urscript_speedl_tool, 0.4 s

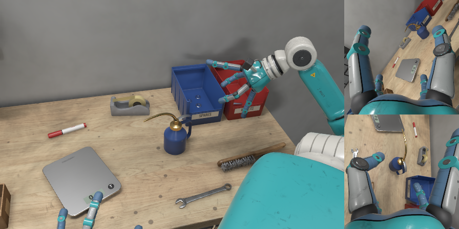R 158 490 678, -78 62 8, 21 13 97, 80, tips 0 -48 123, 94 0 110, 0 45 123, -94 0 110. L -119 528 301, 19 7 98, 98 5 -19, 126, tips 0 73 123, 73 0 123, 0 -73 123, -73 0 123. Camera 777, 2 65 76, 100 -3 0

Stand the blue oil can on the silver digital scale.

speedl(in_tool([0.047, 0.047, 0.137, -0.15, -0.69, -0.21]), a=5) # right
rq_move(101) # right
set_thumb([0.000, 0.018, 0.000]) # right
set_index([0.002, 0.000, -0.002]) # right
set_middle([0.000, 0.000, 0.000]) # right
set_ring([-0.002, 0.000, -0.002]) # right
speedl(in_tool([0.000, -0.001, 0.000, 0.00, 0.00, 0.00]), a=5) # left
rq_move(0) # left
set_thumb([0.000, 0.000, 0.000]) # left
set_index([0.000, 0.000, 0.000]) # left
set_middle([0.000, 0.000, 0.000]) # left
set_ring([0.000, 0.000, 0.000]) # left
